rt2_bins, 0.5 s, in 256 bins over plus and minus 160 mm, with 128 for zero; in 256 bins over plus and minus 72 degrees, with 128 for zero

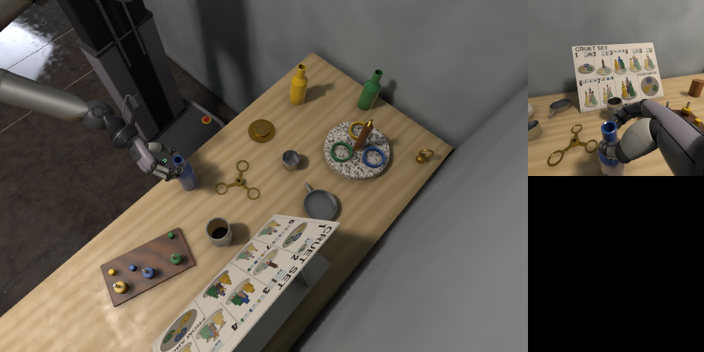R 500 -273 133, 50 60 -63, 76 -65 0, 29, tips 13 19 104, 20 62 105, 6 61 105, -9 34 55. Base. Camera 895 -439 873, -26 33 -91, 78 62 0

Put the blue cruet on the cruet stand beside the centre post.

0 128 128 128 128 128 128 195 128 131 128 128 123 128 128 123 128 128 128 129 128 128 128
